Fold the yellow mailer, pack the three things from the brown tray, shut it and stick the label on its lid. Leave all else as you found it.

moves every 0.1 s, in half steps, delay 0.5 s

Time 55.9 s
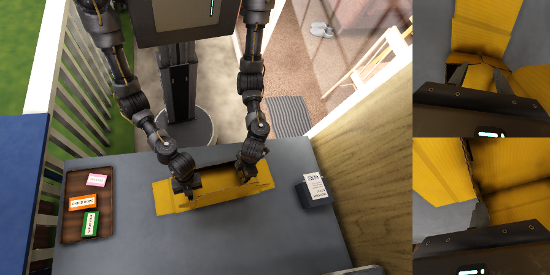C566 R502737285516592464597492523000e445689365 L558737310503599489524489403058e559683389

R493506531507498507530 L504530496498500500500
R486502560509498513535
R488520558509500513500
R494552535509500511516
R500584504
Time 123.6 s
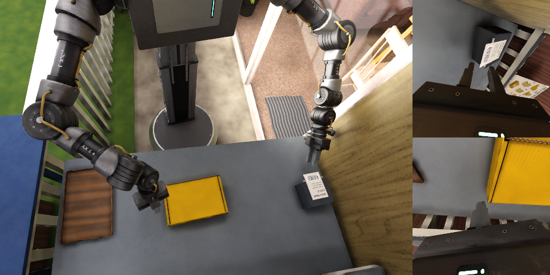C566 R470722271511591461588509547000e407639320 L636730322495564423513424436032e638646425

L512546442
L513550436
L511538453500502500484
L507518475
L505500493500502502468
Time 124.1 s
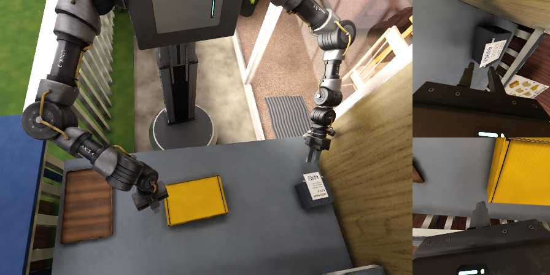C566 R470722270511591461588509547000e407639320 L636730321495564423513424436032e637648423

L506490501
L503496508
L505508506
L503520508508502501500
L503506510506502501500e510484503
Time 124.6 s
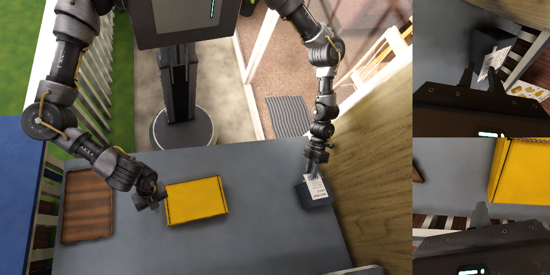C566 R469723270512591461588509547000e407639320 L638739310495563423512424436021e629654411

L503484510502502500500
L503452510494502499500
R500496504 L503418508484502498500
L503402510479502496500
L503408508479504494500
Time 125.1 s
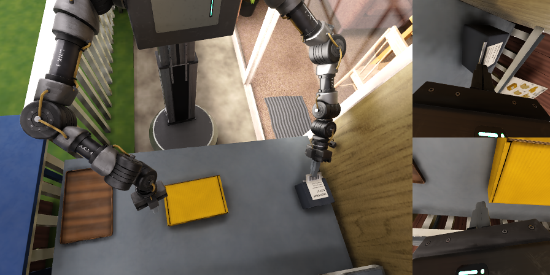C566 R469722271512591461588509547000e407639320 L638733309496560420512421440000e631653413

L502440504487504495500
hold
L504494500
hold
hold
